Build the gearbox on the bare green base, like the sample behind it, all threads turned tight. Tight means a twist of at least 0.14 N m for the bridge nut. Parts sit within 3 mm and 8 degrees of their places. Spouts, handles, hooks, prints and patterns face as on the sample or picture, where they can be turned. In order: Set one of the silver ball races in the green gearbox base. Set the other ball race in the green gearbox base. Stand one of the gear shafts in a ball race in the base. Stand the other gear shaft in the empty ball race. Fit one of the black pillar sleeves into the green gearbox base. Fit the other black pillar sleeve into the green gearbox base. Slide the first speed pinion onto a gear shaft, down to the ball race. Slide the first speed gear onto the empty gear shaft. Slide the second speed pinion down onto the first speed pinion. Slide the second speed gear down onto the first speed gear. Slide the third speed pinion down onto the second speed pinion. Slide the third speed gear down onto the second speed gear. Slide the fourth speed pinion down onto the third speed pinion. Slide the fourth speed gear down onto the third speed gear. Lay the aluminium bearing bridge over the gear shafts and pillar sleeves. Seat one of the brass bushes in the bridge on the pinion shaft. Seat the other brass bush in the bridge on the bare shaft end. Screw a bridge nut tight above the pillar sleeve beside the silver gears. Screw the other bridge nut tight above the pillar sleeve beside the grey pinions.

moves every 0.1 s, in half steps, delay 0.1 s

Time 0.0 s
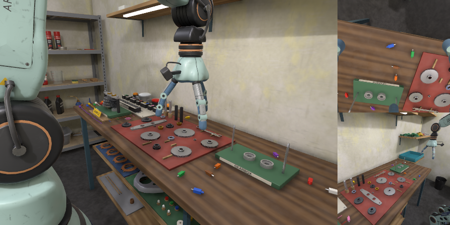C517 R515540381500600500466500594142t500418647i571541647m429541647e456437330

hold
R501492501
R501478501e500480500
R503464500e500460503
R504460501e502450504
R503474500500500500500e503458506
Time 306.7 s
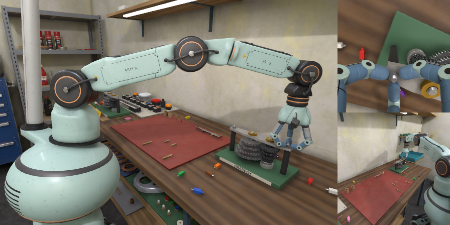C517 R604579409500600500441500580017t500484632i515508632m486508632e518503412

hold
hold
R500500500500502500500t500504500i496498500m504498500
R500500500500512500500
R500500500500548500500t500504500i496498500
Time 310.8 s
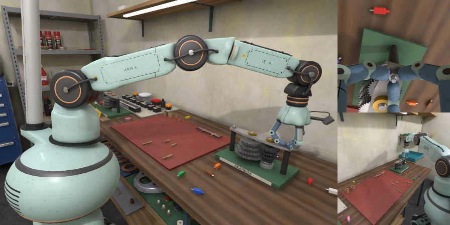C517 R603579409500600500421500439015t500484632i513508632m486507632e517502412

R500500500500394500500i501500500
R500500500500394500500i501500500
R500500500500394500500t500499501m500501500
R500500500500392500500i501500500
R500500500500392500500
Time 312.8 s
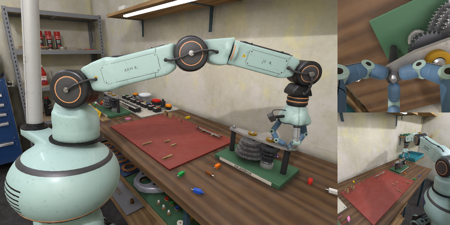C517 R603579409500600500495500600017t500483633i514508632m486509632e517502412

R500500500500394500500
R500500500500400500500
R500500500500438500500
hold
hold
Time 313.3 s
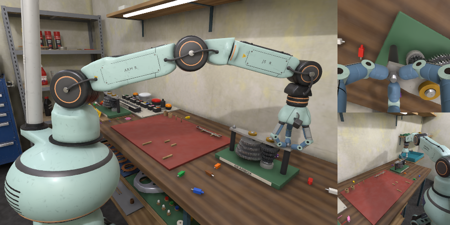C517 R603579409500600500441500581017t500483633i514508632m486509632e517502412

R500500500500500500500
hold
Rt500505500i496498500m504497500
R500500500500502500500
R500500500500504500500t500505500i496498500
R500500500500504500500t500499500i496497500m504498500
R500500500500512500500t500505496i493496495m507496495
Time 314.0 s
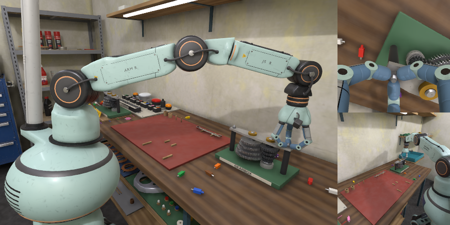C517 R604579409500600500443500582010t500487633i511507633m489506633e517502412

R500500500500548500500t500516487i480489481m520489481
R500500500500586500500t500524478i472484465m528484466
R500500500500604500500t500525476i470483461m530483461
R500500500500608500500t500525477
R500500500500610500500
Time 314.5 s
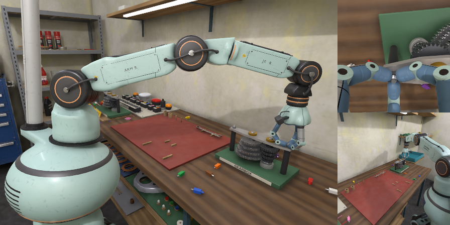C517 R603579409500600500524500597007t500489632i510507632m490506632e517502412

R500500500500608500500
R500500502500606500500
R500500502502606500500
R500500500502608500500
R500500500500608500500
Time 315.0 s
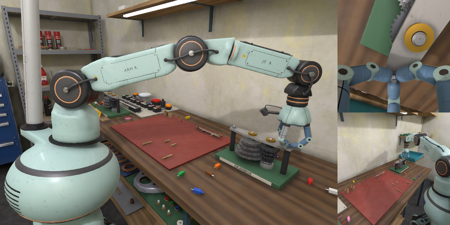C517 R603579409500600500595500531007t500489632i510507632m490506632e517502412

R500500500500608500500
R500500500500608500500
R500500500500608500500
R500500500500608498500
R500500500500608498500
